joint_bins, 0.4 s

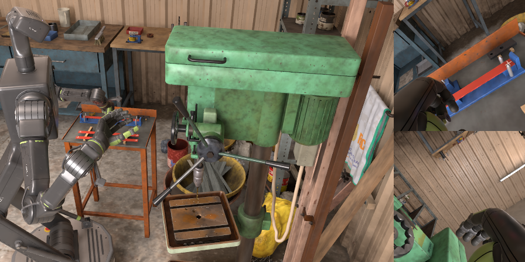R joints -5 42 61 117 -52 76 39, 352 -405 1238, 94 19 27, -16 98 -12, 60, tips 15 9 124, 21 84 125, 4 84 125, -12 85 122, -27 87 109. L joints -10 44 -14 124 1 -100 99, 337 382 801, 8 -2 -100, -33 -95 -1, 15, tips 17 -26 106, 17 -68 107, 6 -43 74, -10 -40 66, -22 -39 60. Torso joints 447. Base. Camera 230 -1418 1864, 27 80 -54, 95 -29 4

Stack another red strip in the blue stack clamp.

128 129 128 128 128 128 129 159 128 128 128 128 128 128 128 128 128 128 128 128 128 128 128 145 104 98 122 103 115 132 39 128 128 128 128 128 128 128 128 128 128 128 128 128 128 128 127 128 128 128
